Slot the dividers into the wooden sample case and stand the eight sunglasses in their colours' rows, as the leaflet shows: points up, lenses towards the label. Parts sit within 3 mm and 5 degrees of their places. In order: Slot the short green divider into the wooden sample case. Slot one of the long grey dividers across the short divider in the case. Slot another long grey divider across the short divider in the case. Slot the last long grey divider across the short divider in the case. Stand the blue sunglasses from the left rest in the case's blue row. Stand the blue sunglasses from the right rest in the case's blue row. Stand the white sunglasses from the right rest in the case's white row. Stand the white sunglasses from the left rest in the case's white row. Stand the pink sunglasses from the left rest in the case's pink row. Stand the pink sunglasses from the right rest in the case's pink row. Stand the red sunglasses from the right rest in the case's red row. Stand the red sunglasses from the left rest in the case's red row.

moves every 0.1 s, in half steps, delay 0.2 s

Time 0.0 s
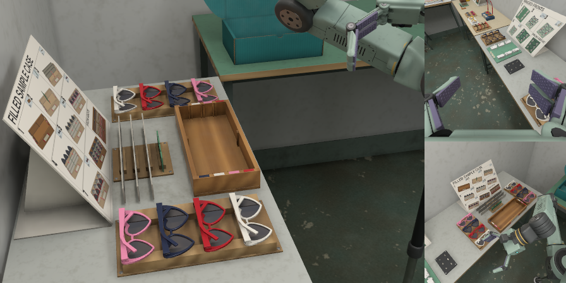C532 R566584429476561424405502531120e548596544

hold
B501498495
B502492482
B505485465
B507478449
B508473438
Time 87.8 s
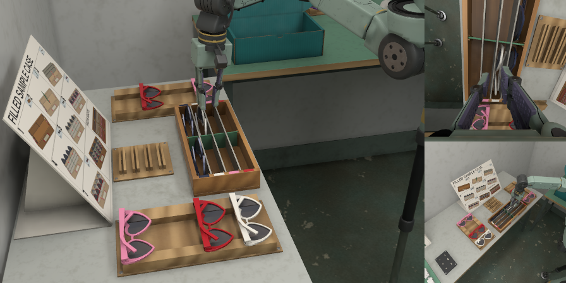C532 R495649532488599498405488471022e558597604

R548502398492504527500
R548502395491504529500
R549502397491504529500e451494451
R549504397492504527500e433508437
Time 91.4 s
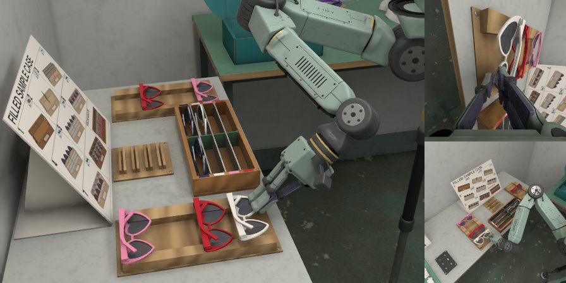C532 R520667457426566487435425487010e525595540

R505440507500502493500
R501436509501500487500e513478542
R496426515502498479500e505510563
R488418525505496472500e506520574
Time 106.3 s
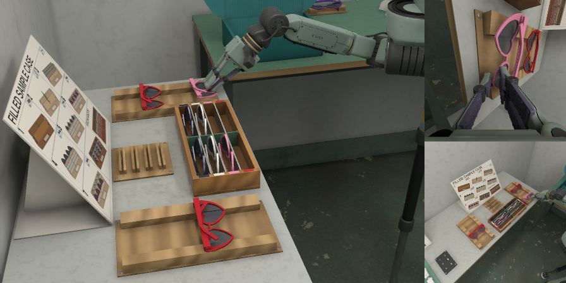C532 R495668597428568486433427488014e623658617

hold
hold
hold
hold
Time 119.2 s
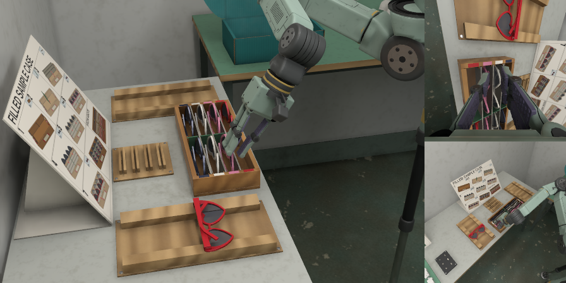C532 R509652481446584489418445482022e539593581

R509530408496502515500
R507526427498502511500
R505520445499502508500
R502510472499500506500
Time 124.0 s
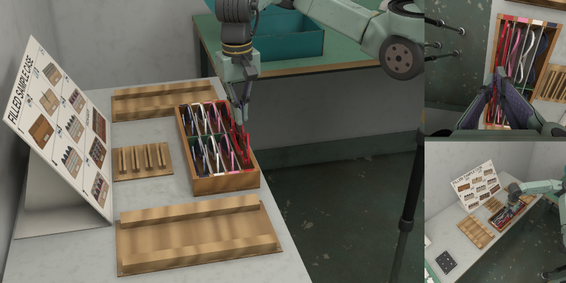C532 R512647510503600498405503468003e545599593

R497538500500500500500
R500536500
R500524500
R500514500500500500510
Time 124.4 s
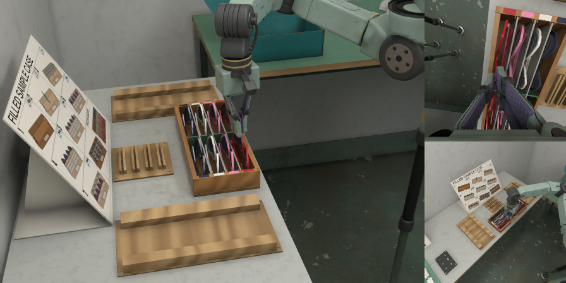C532 R511654509503600499405503468003e544602593

R500504500500500500509
hold
hold
R500500500
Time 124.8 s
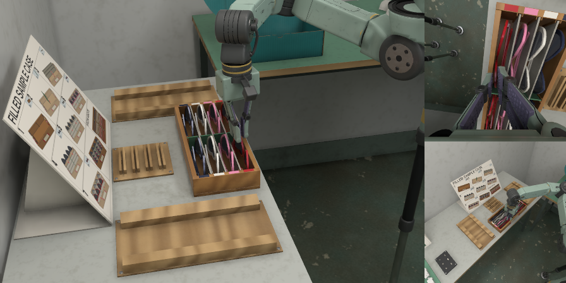C532 R511657510503600499405503468013e544604593

hold
hold
R500474500
R499448498500502503540
R498434494498504514540
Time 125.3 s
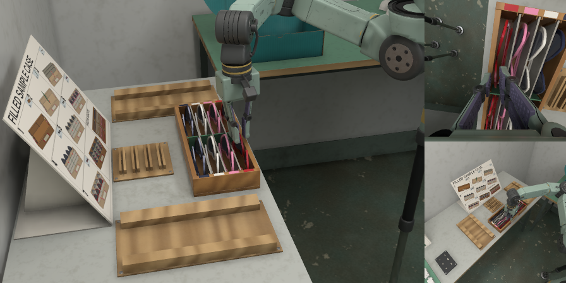C532 R511657510503600499405503468015e544604593

R499440491496506525540
R497448490493508532540
R496452488491510533540
R496456488491510533540
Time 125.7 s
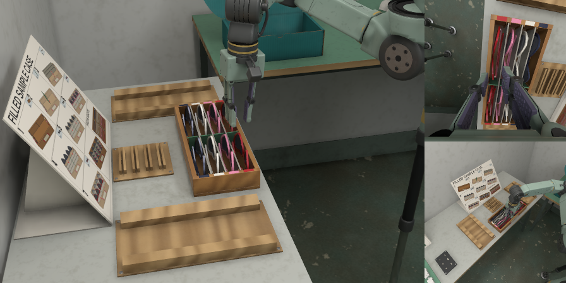C532 R511644508491600497405491471030e547598593

R496456488491508536540
R496460488493508535540
R496462488493508532540
R497468490493506525540
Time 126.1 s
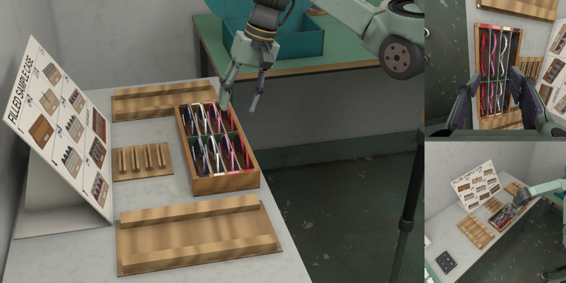C532 R510635506467594493408466479055e552592596

R500476493494506519540
R499486496498504511540
R499496498500500503540
R500500500500500500535
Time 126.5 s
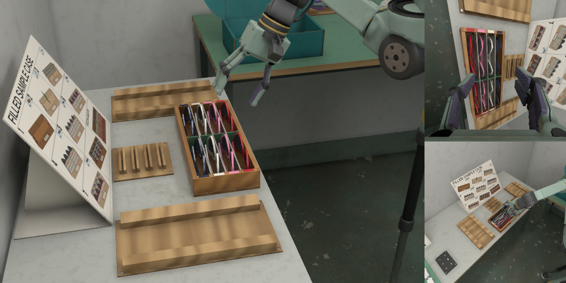C532 R510629504451587491414450485081e556589598

hold
hold
hold
hold
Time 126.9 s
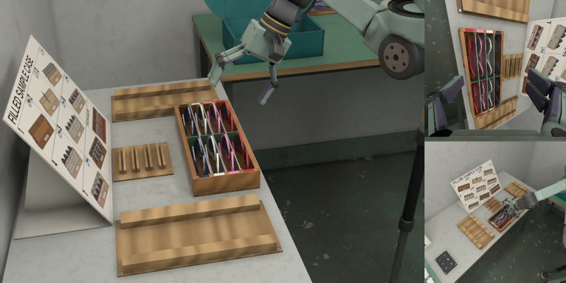C532 R510629504451587491415450485115e556588598

hold
hold
hold
hold
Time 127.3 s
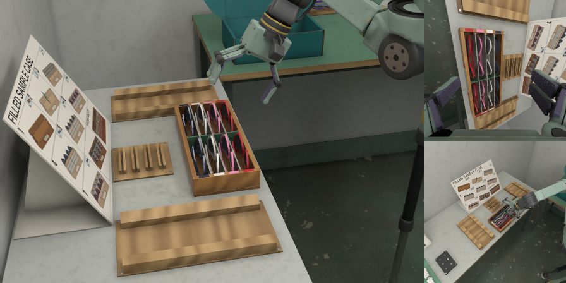C532 R510629504451587491415450485120e556588598

hold
hold
hold
hold
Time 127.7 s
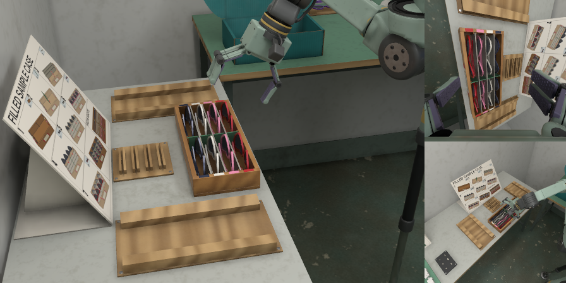C532 R510629504451587491415450485120e556588598

done
